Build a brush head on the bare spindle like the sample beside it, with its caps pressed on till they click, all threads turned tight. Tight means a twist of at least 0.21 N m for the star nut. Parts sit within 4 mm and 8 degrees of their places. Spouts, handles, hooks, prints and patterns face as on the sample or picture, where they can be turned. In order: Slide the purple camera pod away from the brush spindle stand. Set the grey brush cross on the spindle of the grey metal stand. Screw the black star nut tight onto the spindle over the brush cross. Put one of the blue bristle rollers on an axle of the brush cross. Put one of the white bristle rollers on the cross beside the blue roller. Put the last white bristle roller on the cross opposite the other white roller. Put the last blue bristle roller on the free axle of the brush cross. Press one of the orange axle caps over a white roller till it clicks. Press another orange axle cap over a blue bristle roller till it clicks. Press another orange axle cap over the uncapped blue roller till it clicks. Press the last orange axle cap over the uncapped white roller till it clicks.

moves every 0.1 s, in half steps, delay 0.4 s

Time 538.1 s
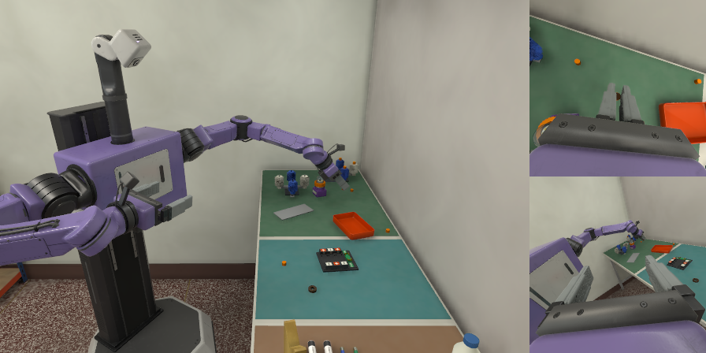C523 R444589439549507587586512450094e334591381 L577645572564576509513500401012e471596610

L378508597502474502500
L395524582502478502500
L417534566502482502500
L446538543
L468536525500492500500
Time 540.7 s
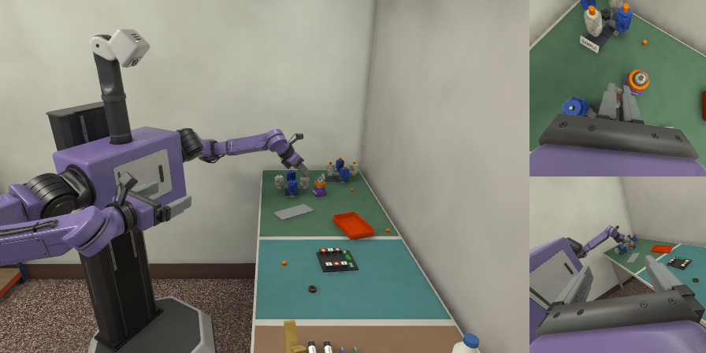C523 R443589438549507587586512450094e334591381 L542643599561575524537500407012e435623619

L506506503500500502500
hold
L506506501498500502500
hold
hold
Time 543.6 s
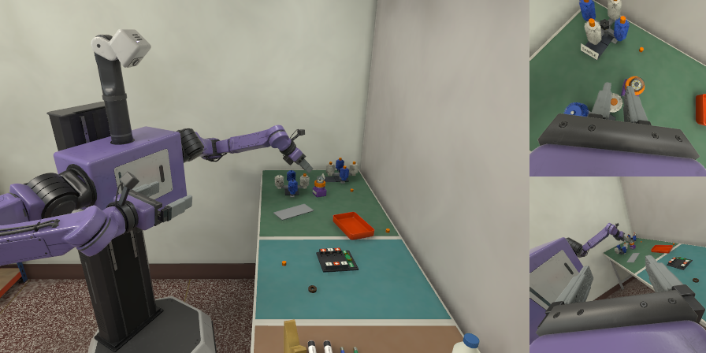C523 R444589439549507587586512450094e334591381 L545637599562574525537500407025e438621620

L647550505
L637554508500500500500
L625554511
L599556509
L575556507
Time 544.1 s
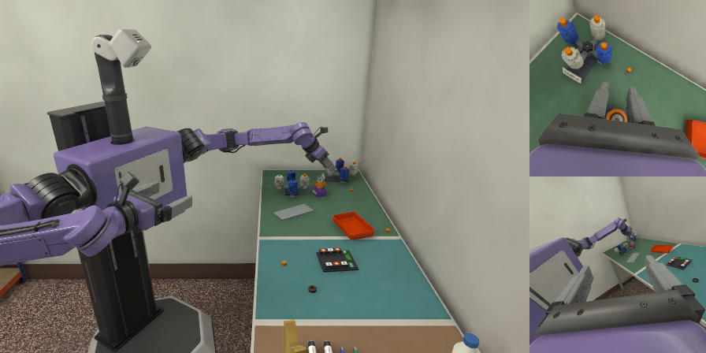C523 R444589439549507587586512450094e333591381 L570638599561576524537500407033e459608616

L546550502
L524542500
L510528499
hold
hold
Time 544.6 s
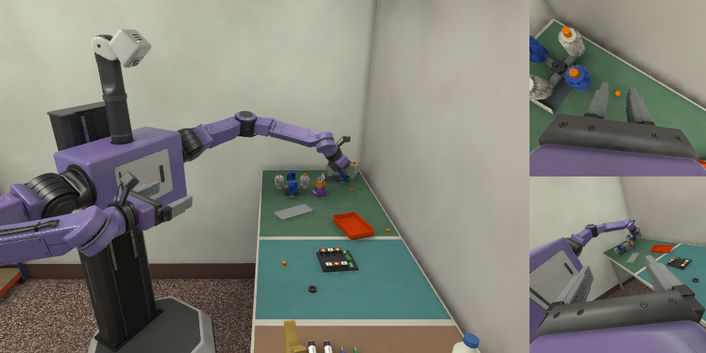C523 R444589439549507587586512450094e334591381 L592648600560576525537501407033e478589604

hold
hold
L498514500
L498528500498500502500
L498542500
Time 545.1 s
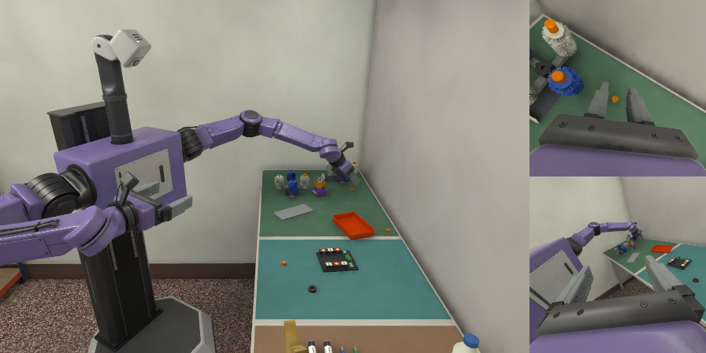C523 R444589439549507587586512450094e334591381 L595654600561576524537500407033e482588600

L500548500
L500544500
L500534498
L500520500
L500510500
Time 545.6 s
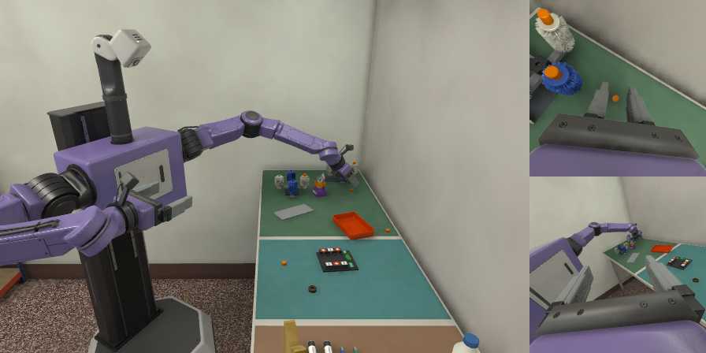C523 R444589439549507587586512450094e334591381 L595658601560576524537500407033e483588599

hold
hold
hold
L500500500500500500466
hold
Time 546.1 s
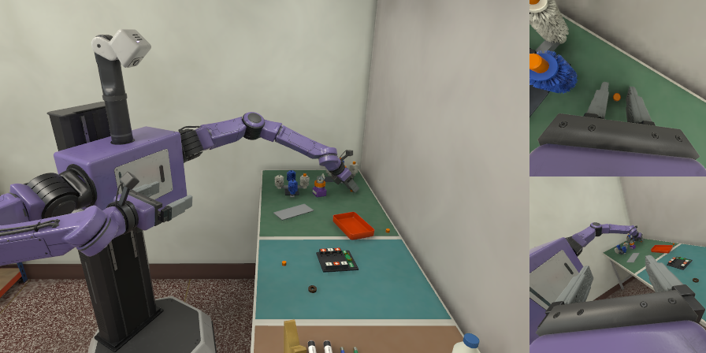C523 R444589439549507587586512450094e334591381 L595663600560577524537500407033e484590597

hold
hold
hold
hold
L500482500
L496462500
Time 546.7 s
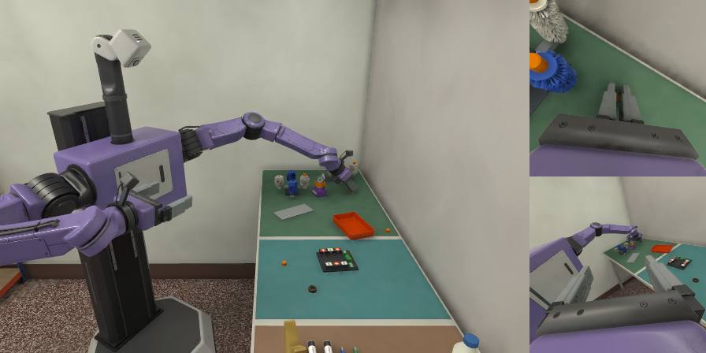C523 R444589439549507587586512450094e334591381 L595663601560577524537500407012e484590597

L480432504
L457412510500498500500
L423406515500496500500
L393414517500494500500e386600596
L369432520500492500500e375636583
L357444523500492500500e373642561
L348452531500490500500
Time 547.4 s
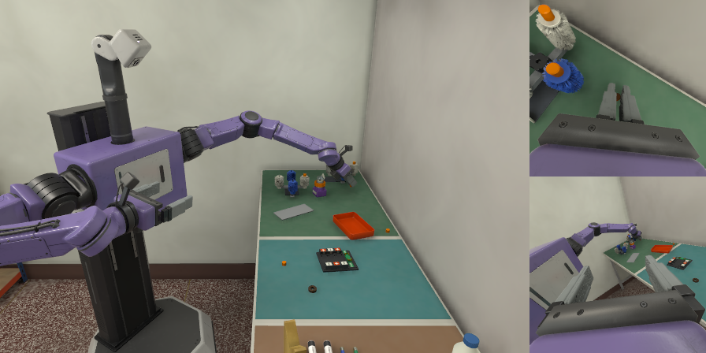C523 R444589439549507587586512450094e334591381 L593656601560577524537500407012e481589601

L345456536500488500500
L341462538502488500500
L341468538502488500500
L345476536502490500500
L354484533502490502500
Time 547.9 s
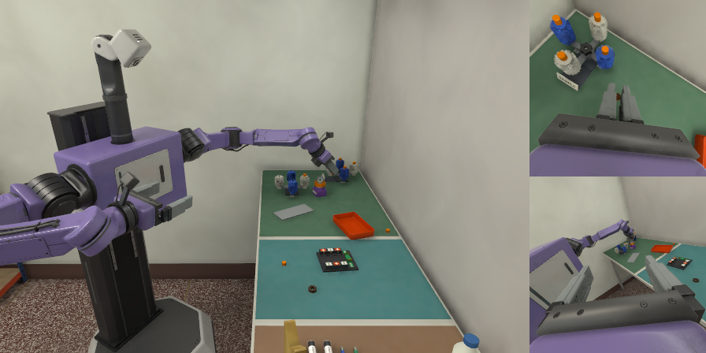C523 R444589439549507587586512451094e334591381 L570643604559577525540499408012e459610616

L374498527500492502500
L397510521500492502500
L431522514
L461526508
L482522504
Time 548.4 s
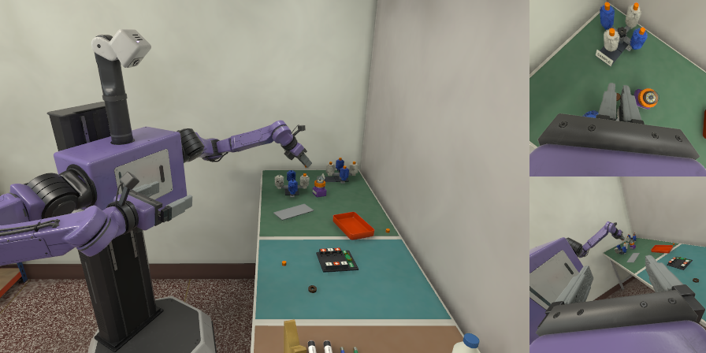C523 R444589439549507587586512451094e334591381 L542637610558576529545499411012e435623619

hold
hold
hold
hold
hold
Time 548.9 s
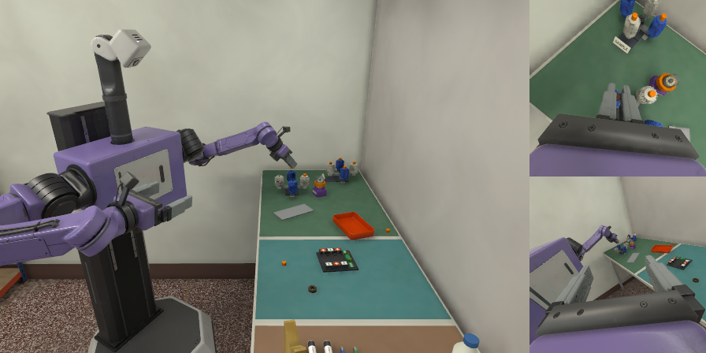C523 R444589439549507587586512450094e334591381 L529640613557576531549499413012e422627618

L500504500
L500508500
L500512500
L500514500
L500516500
L500516500
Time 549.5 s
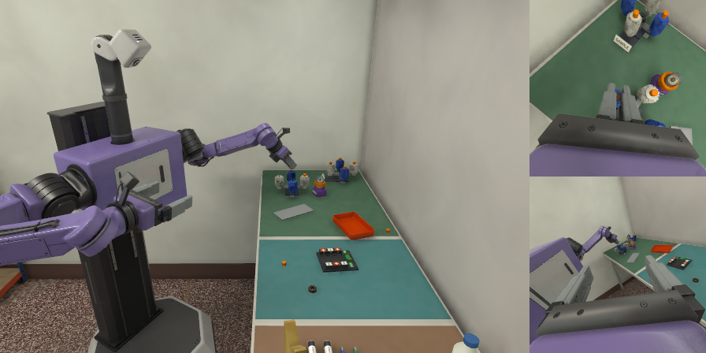C523 R444589439549507587586512450094e334591381 L528641613557576531549500413012e421627618

L500518500
L500516500
L500520500
L500526500
L500530500
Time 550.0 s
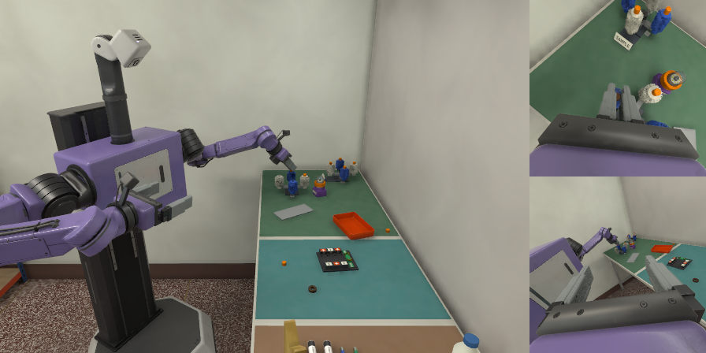C523 R444589439549507587586512450094e334591381 L528643613557576531549500413012e420628617

L500536500
L500540500
L500544500e496496500
L504506504498500502500e500500500
L504504504498500502500
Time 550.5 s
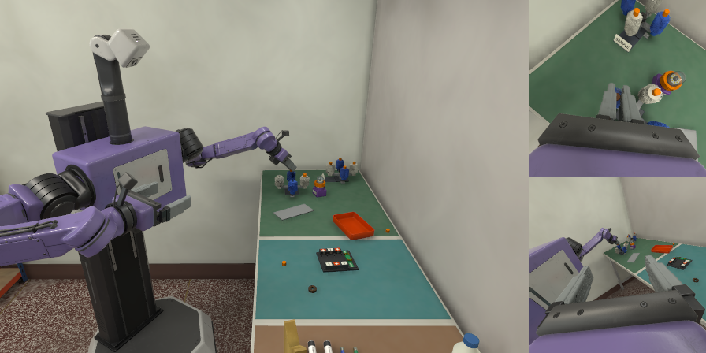C523 R443589438549507587586512450094e334591381 L528643613559574532549500413012e420628617

hold
hold
hold
hold
L504498502
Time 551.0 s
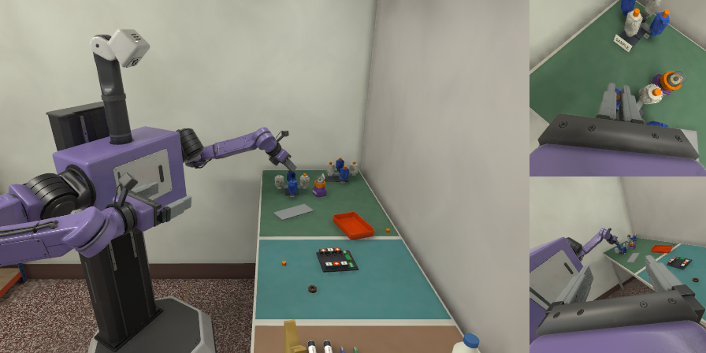C523 R443589438549507587586512450094e334591381 L528643613559574533548500413012e419628616

L504494502
L504492502
hold
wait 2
L504496502502500498514
L504500502
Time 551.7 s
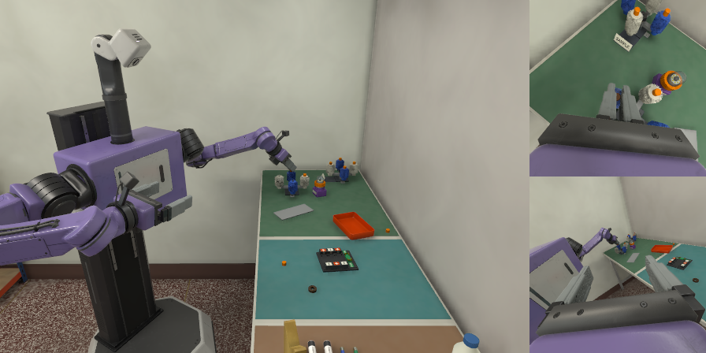C523 R444589439549507587586512450094e334591381 L528643613558575532549500413012e420628617

L502504502502500498500
hold
L500502500
hold
hold
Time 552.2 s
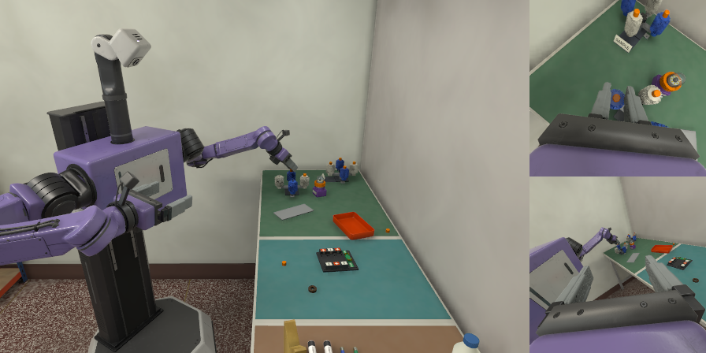C523 R444589439549507587586512450094e334591381 L529643613558575532549500413026e420628617

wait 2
L500484500
L504466496
L516442480500504500500
L533428459500508500500
L556436429500514500500
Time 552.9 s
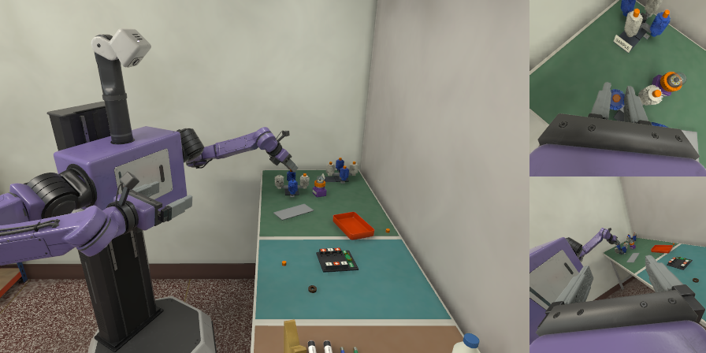C523 R444589439549507587586512450094e334591381 L529643613559574533549500413026e420628616

L576454405500518500500
L590478388500522502500
L598498379500524502500
L600510377500524502500
L599516375498524500508
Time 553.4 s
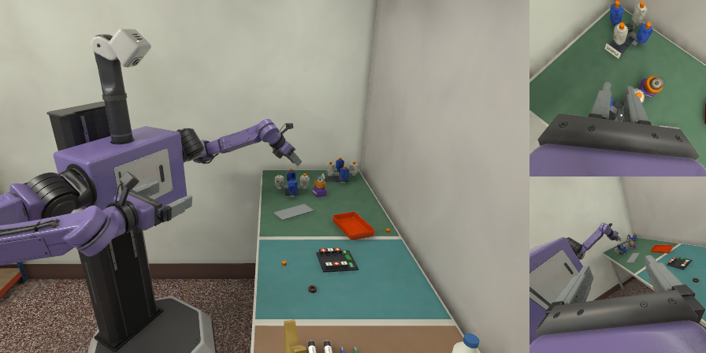C523 R444589439549507587586512450094e334591381 L534633607560574530545500411026e426624619

L600520377498524500500
L600522377498524500500
L600522377500524500500
L600522377500524500500
L600520377500524500500
